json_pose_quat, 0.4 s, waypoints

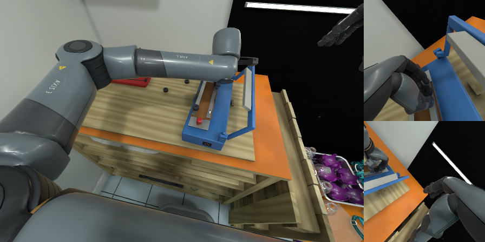R 522 -303 320, 0 0 -100, 97 26 0, 96, tips 17 -13 122, 29 106 123, 6 107 125, -18 107 121. L 630 -40 112, -1 -1 -100, -100 -7 1, 27, tips 17 -25 123, 26 -69 124, 6 -69 125, -13 -40 66. Base. Camera 123 15 482, 59 12 -80, 19 -98 0
{"right": {"position": [0.522, -0.303, 0.320], "rotation": [0.000, 0.609, 0.793, -0.003], "gripper": 0.096, "thumb": [0.017, -0.013, 0.122], "index": [0.029, 0.106, 0.123], "middle": [0.006, 0.107, 0.125], "ring": [-0.018, 0.107, 0.121]}, "left": {"position": [0.630, -0.040, 0.112], "rotation": [0.006, 0.730, -0.683, 0.000], "gripper": 0.027, "thumb": [0.017, -0.025, 0.123], "index": [0.026, -0.069, 0.124], "middle": [0.006, -0.069, 0.125], "ring": [-0.013, -0.040, 0.066]}, "base": [0.000, 0.000, 0.000]}

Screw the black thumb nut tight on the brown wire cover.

{"right": {"rotation": [0.001, 0.612, 0.791, -0.003], "index": [0.029, 0.106, 0.124]}, "left": {"position": [0.632, -0.040, 0.111], "rotation": [0.002, 0.949, -0.314, 0.000], "thumb": [0.017, -0.025, 0.124], "index": [0.025, -0.068, 0.124], "ring": [-0.013, -0.041, 0.066]}}
